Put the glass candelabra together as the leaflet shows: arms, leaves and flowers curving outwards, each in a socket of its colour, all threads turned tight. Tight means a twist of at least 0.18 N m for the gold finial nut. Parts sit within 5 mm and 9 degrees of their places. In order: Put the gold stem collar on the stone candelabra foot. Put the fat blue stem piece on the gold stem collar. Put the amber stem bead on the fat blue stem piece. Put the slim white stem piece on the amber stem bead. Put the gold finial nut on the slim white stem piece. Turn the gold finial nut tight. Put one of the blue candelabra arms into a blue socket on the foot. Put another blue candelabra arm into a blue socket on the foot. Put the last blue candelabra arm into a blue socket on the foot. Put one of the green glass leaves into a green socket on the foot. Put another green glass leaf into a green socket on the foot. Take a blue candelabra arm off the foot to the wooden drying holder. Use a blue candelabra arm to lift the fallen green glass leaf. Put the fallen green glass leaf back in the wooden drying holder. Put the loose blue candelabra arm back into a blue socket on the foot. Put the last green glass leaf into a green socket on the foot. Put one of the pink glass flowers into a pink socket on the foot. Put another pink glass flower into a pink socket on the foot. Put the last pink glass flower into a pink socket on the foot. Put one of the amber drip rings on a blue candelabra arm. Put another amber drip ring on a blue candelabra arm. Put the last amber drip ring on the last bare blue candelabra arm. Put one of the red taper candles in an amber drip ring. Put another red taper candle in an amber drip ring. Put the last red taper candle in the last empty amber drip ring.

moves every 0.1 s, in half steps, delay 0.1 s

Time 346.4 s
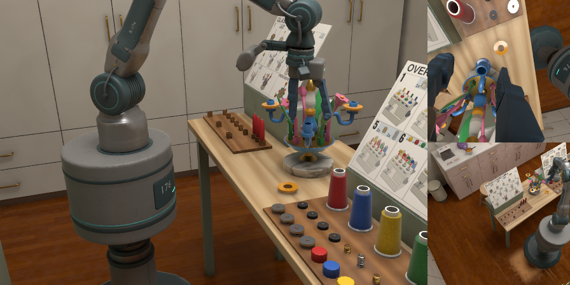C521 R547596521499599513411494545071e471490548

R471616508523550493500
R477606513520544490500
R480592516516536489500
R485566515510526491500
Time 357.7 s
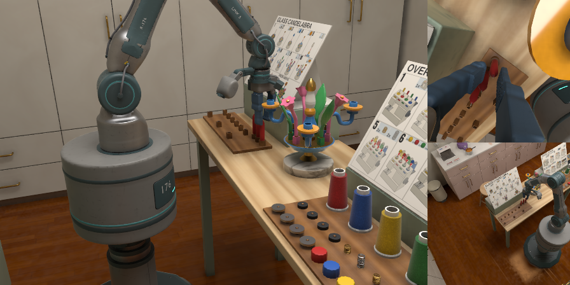C521 R534622600499600500418499442023e472489583

R498514501
R498502499499498498485
hold
hold
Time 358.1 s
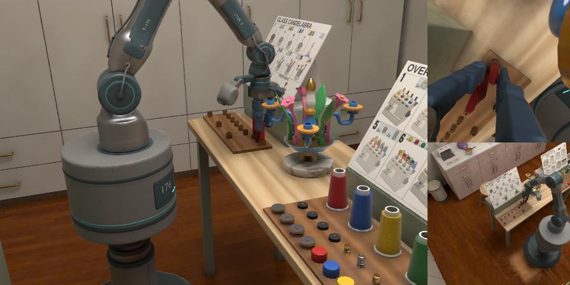C521 R534625600500600500419500442023e473490583

hold
hold
hold
R498496499
R499486498
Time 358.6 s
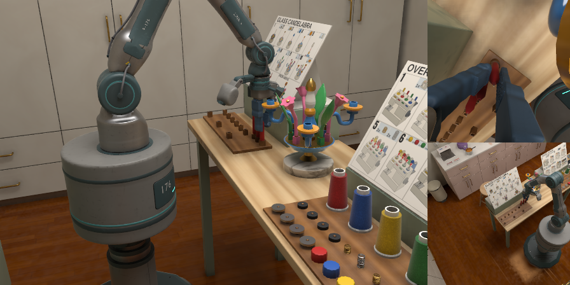C521 R534625600500600500419500442015e473490583

R499474498
R500458500
R500446500501502502500
R513426501497502503500
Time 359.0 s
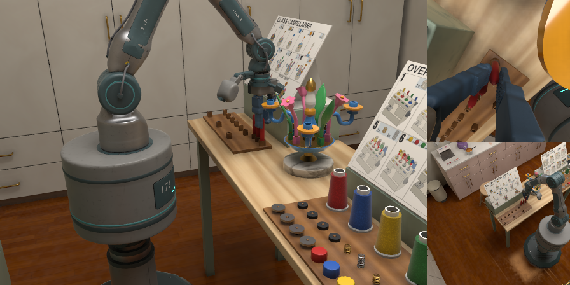C521 R534621600500600500419500442015e470488582

R531408499495502504500
R551398498493502504500
R564396492493502504500
R577400484493502504500
